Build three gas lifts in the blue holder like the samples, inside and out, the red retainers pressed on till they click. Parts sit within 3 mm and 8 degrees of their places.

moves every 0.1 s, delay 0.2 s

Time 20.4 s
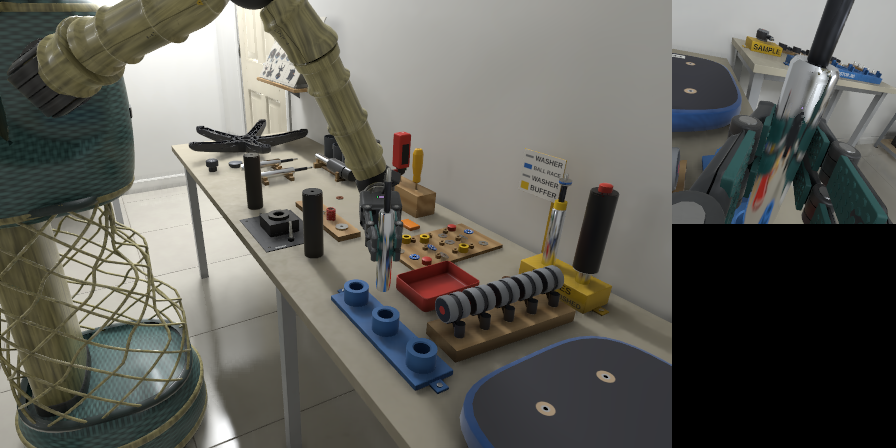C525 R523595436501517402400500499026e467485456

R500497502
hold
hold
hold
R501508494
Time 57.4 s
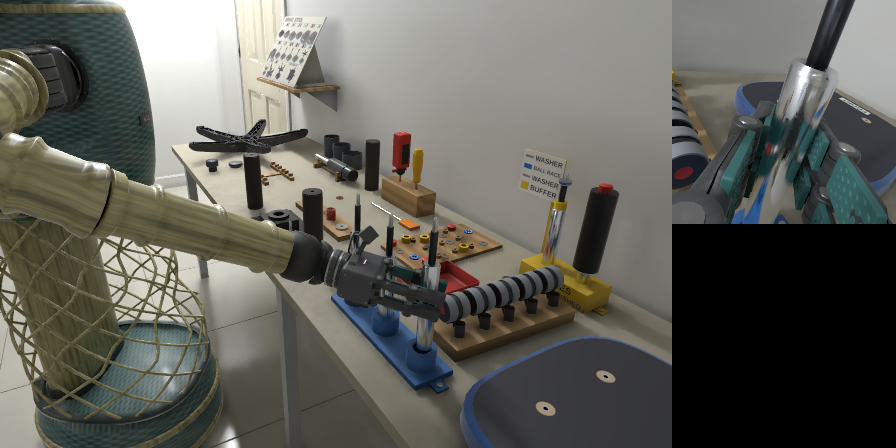C525 R539605406594517472471500404026e395533371

R500515501
R499514500
R499511500
R500509500
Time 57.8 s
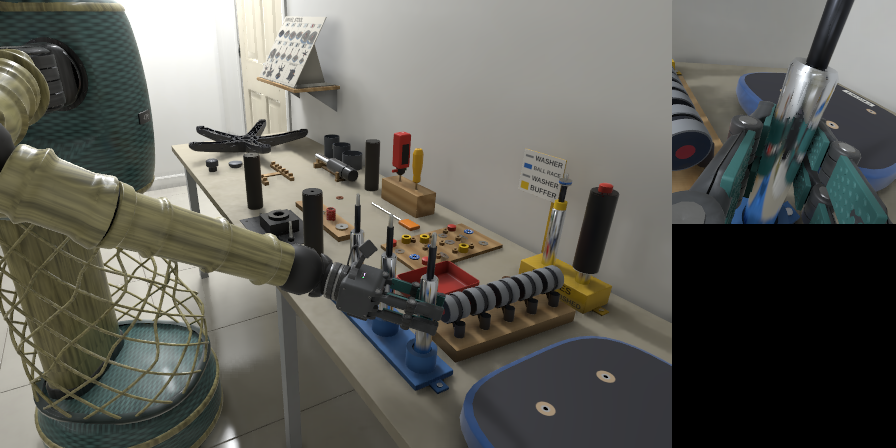C525 R538612406594517471471500404026e397536371

R500509500
R500506500
hold
hold
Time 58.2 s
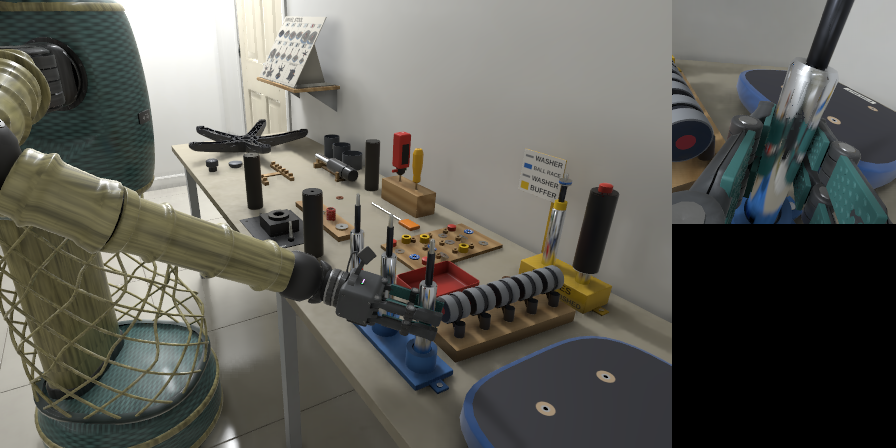C525 R538613406594516471471500404026e397537372

R500502500
R500499500
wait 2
R500499500500500501524
hold
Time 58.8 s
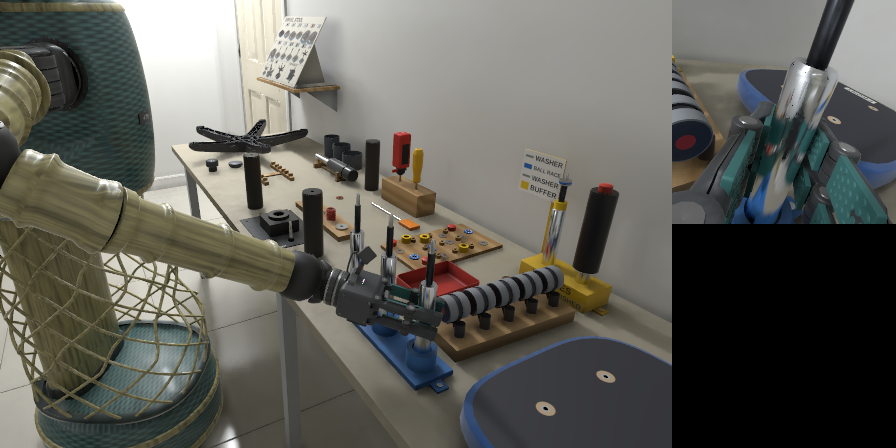C525 R538613406594517472471500404026e397537372

hold
hold
hold
hold
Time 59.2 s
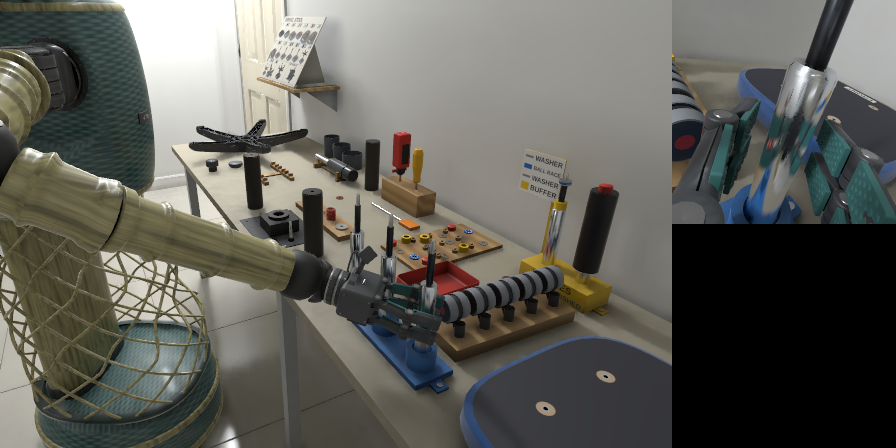C525 R538613406594518472471500404050e397536372

R488497505
R477493508
R481484506
R492473503500500499481
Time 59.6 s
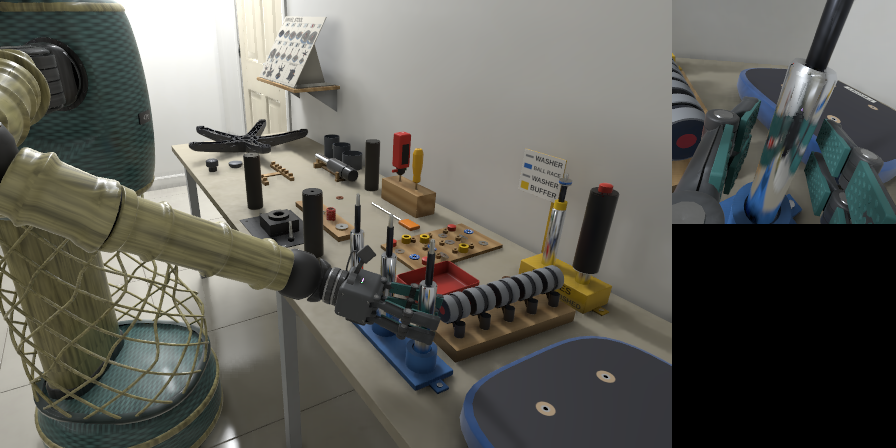C525 R535613407594518472471500404050e393536370

R499461502
R500451501
R500445501
R500445503
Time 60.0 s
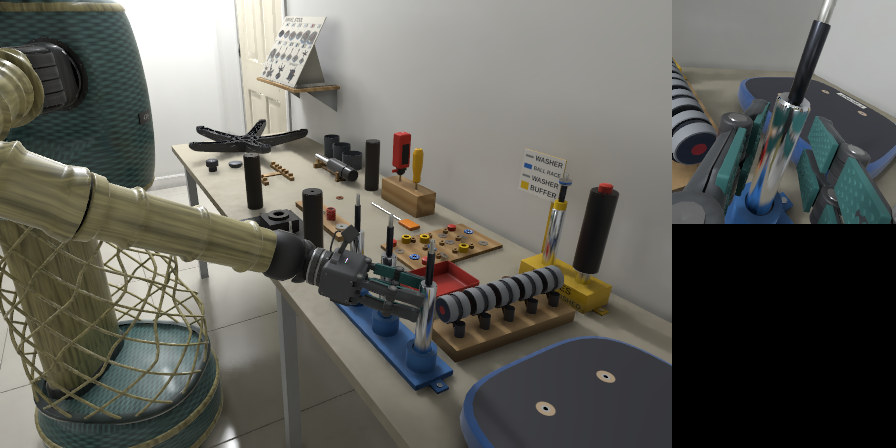C525 R531599408594517471471500404031e386531367

R502446507
R503447512500499501500
R503451521500498503500
R504458530501497505500
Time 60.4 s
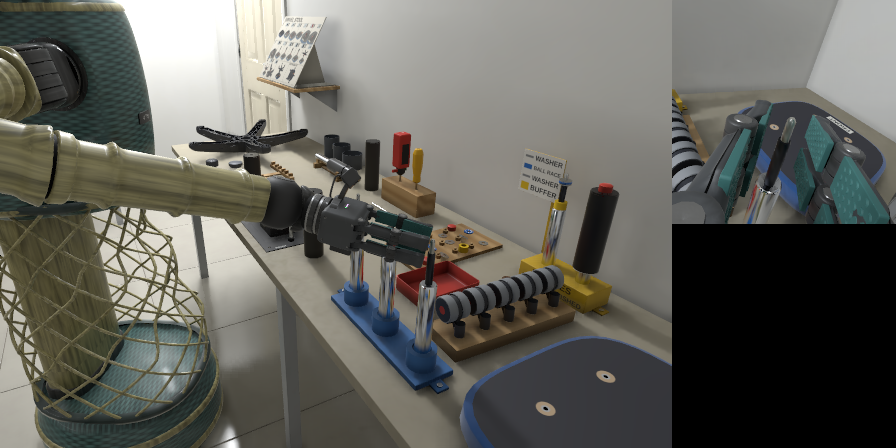C525 R532575410594518472471500404031e380524366

R507472541502496509500
R508487548503494513500e524480511
R508502550504492516500
R507512550503492517500
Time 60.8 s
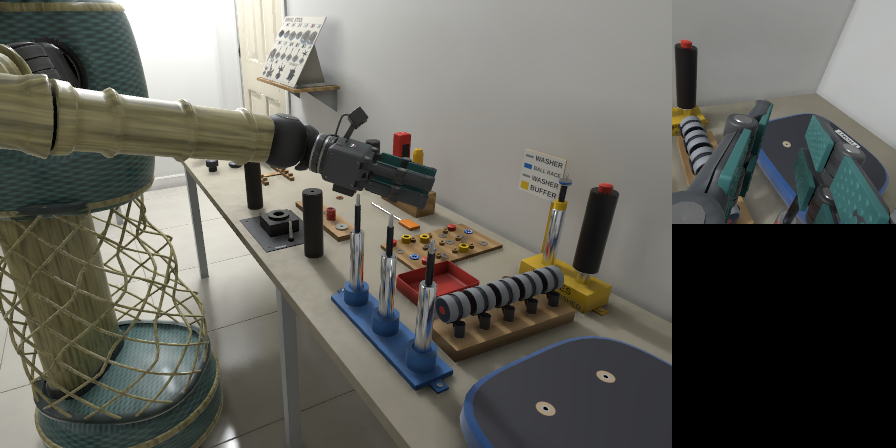C525 R534559425593529477476500403031e387515369

R507519549502492516500
R507525549502492515500
R506527547502494513500
R506528546501495511500
